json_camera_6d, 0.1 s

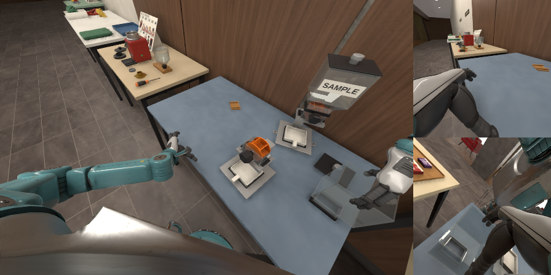R 462 155 403, 0 62 79, -75 52 -41, 96, tips 7 -19 119, 22 103 122, 4 103 124. L -88 41 643, 53 15 84, 56 68 -47, 96, tips 15 36 106, 21 -130 107, 4 -130 108. Base. Camera 586, 0 -62 -78
{"right": {"position": [0.462, 0.155, 0.403], "rotation": [0.666, 0.585, -0.463, -0.746, 0.525, -0.410], "gripper": 0.096, "thumb": [0.007, -0.019, 0.119], "index": [0.022, 0.103, 0.122], "middle": [0.004, 0.103, 0.124]}, "left": {"position": [-0.088, 0.041, 0.643], "rotation": [0.637, -0.720, -0.275, 0.563, 0.678, -0.473], "gripper": 0.096, "thumb": [0.015, 0.036, 0.106], "index": [0.021, -0.130, 0.107], "middle": [0.004, -0.130, 0.108]}, "base": [0.000, 0.000, 0.000]}

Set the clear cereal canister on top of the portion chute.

{"right": {"position": [0.462, 0.152, 0.399], "rotation": [0.667, 0.584, -0.463, -0.745, 0.524, -0.413], "gripper": 0.092, "thumb": [0.006, 0.003, 0.124], "index": [0.022, 0.084, 0.125], "middle": [0.004, 0.085, 0.123]}, "left": {"position": [-0.087, 0.040, 0.643], "rotation": [0.637, -0.720, -0.275, 0.563, 0.678, -0.473], "gripper": 0.096, "thumb": [0.015, 0.037, 0.106], "index": [0.021, -0.130, 0.107], "middle": [0.004, -0.130, 0.109]}, "base": [0.000, 0.000, 0.000]}
